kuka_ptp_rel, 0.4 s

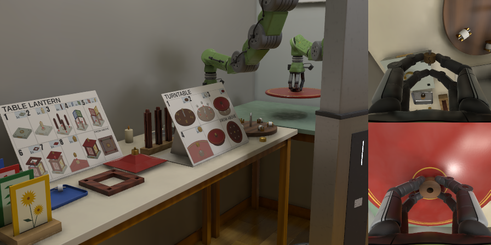R joints 25 10 47 45 135 126 -1, 535 -409 167, 0 0 -100, -36 93 0, 17, tips 19 -15 145, 18 18 145, -18 20 145, -18 -18 145. L joints -7 29 11 56 140 118 154, 602 131 110, 0 0 -100, -99 -12 0, 18, tips 18 17 147, 18 -17 147, -18 -6 142, -18 6 142. Torso joints 836. Base. Camera -1071 1343 514, 82 -52 -22, -54 -84 -2

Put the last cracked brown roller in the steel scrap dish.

R: GRIP(1.7)
L: PTP_REL {A1 0.23, A2 -0.19, A3 0.06, A4 0.28, A5 -0.02, A6 -0.02, A7 0.91}
L: GRIP(3.3)
